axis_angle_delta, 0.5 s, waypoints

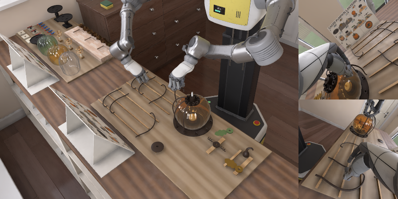R 471 -319 820, -24 6 -97, 21 98 0, 8, tips 17 33 123, 18 68 124, 7 47 80, -11 43 71. L 541 -26 945, 12 3 -99, -96 24 -11, 0, tips 18 -43 122, 19 -58 124, 7 -47 70, -11 -41 65. Base. Camera 1386 620 1903, -51 -51 -69, -63 77 -10

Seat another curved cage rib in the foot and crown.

right position: -0.4 0.1 -1.9; rotation: -0.97 -0.22 -0.08 0.1; gripper: 0.9; thumb: 0.0 0.0 0.0; index: 0.0 -0.1 0.0; middle: 0.0 0.0 0.0; ring: 0.0 0.0 -0.1
left position: 0.6 2.6 -0.7; rotation: -0.04 -0.34 0.94 2.9; gripper: 0.0; thumb: 0.1 -1.1 -0.4; index: 0.2 1.0 -0.6; middle: 0.0 0.0 0.0; ring: 0.0 0.0 0.0
base: 0.0 0.0 0.0
